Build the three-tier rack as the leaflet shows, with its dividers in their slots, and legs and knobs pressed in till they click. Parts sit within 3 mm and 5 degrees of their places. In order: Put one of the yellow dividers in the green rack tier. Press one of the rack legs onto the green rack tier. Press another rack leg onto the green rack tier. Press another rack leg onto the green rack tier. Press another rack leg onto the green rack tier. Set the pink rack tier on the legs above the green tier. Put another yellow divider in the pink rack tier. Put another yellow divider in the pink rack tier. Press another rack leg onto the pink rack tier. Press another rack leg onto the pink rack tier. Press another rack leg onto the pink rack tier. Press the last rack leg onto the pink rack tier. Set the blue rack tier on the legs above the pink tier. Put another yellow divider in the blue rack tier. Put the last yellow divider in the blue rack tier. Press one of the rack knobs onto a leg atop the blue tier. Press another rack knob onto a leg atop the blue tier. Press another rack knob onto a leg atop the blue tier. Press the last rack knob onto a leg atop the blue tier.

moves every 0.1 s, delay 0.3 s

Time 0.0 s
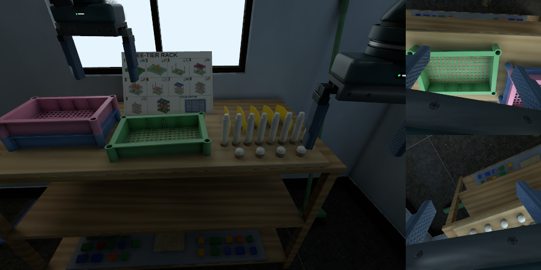C533 R558546309500600500401500514110e615505262 L453533351500600500401500514110e411496290 E508534

hold
R500499500 L500499500
R500495500e500495500 L500495500e500495500
R500490500e500489500 L500490500e500489500
R500485500e500485500 L500485500e500485500
R500481500e500482500 L500481500e500482500
R500477500e499479500 L500477500e501479500
R500475500e499478500 L500475500e501478500
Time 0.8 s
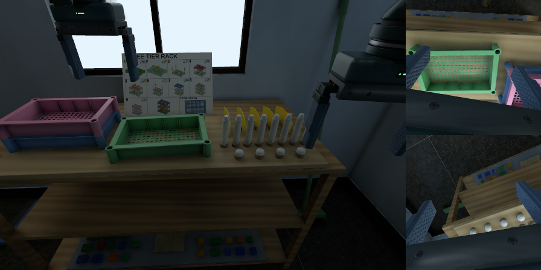C533 R558546309500600500401500514110e615504262 L453533351500600500401500514110e411495290 E508534

R500476500e499478500 L500476500e501478500
R500480500e500479500 L500480500e500480500
R500480500e500480500 L500480500e500480500
R500480500e500480500 L500480500e500480500
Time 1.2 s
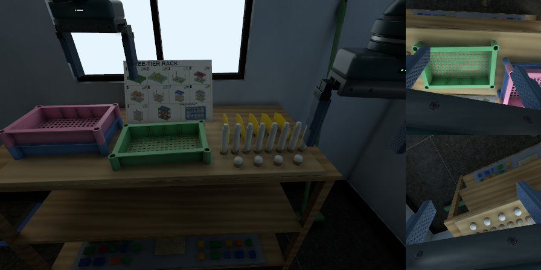C533 R558544309499600500401499514110e614503262 L453532351500600500401500514110e412494290 E508534

R500481500e500480500 L500480500e500480500
R500481500e500481500 L500480500e500480500
R500481500e500481500 L500481500e500480500
R500481500e500481500 L500482500e499481500
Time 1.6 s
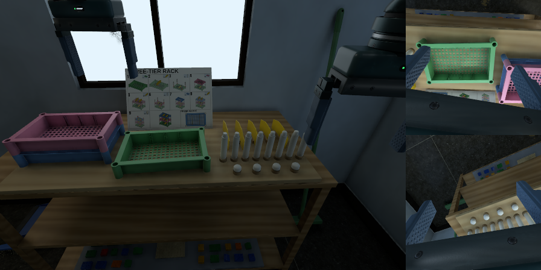C533 R558544309500600500401500514110e614503262 L453531351500600500401500514110e412494290 E508534

R500480500e500481500 L500481500e500481500
R500480500e500481500 L500480500e500481500
R500482500e500481500 L500482500e500481500
R500481500e500481500 L500481500e500481500
